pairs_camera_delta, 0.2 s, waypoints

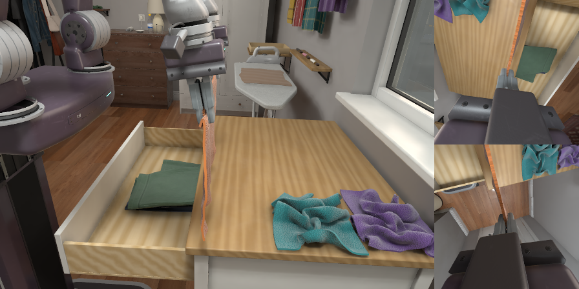R -20 -52 536, 15 89 42, 99 -11 -11, 7. L -6 -198 847, 14 90 41, -99 10 10, 3. Base. Camera 680, 3 -90 -43

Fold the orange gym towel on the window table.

R: position x=+0 y=-2 z=+3 rotation rx=-0.3 ry=-0.1 rz=+0.0 grip=-1 | L: position x=+0 y=-1 z=+5 rotation rx=-0.2 ry=-0.1 rz=+0.0 grip=-3 | base forward=+6 left=+34 turn_left=+0.0
